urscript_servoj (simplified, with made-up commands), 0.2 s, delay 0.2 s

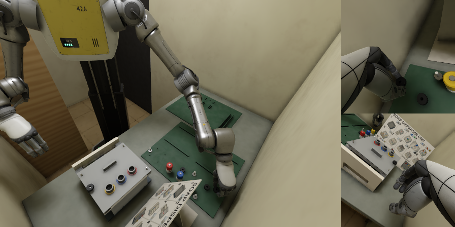R joints 2 24 -21 137 31 -83 -2, 466 -163 213, 6 6 -100, 73 68 9, 33, tips 15 26 135, 25 75 135, 6 76 135, -11 76 131. L joints 23 41 -18 67 41 -47 6, 690 520 80, 0 1 -100, -100 0 0, 9, tips 16 -34 134, 17 -69 136, 7 -48 76, -11 -44 68. Torso joints 927. Base. Camera 916 234 752, -72 18 -67, 19 98 6
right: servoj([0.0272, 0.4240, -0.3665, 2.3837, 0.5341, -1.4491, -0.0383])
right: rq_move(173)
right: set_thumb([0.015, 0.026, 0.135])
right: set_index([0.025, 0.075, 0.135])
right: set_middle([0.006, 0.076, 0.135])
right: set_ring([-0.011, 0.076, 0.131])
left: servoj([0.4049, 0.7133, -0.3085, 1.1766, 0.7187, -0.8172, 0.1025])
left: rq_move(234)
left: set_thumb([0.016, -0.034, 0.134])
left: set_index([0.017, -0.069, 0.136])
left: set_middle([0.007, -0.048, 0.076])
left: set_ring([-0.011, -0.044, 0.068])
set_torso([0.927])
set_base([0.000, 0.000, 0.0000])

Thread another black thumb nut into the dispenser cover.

right: servoj([0.0291, 0.4237, -0.3667, 2.3808, 0.5341, -1.4486, -0.0386])
right: set_middle([0.006, 0.075, 0.135])
left: servoj([0.2177, 0.7375, -0.2677, 1.7551, 0.5342, -1.1278, 0.4040])
left: rq_move(255)
left: set_thumb([0.018, -0.050, 0.129])
left: set_index([0.019, -0.051, 0.130])
left: set_middle([0.007, -0.048, 0.071])
left: set_ring([-0.011, -0.045, 0.062])
set_base([0.000, 0.000, -0.0003])
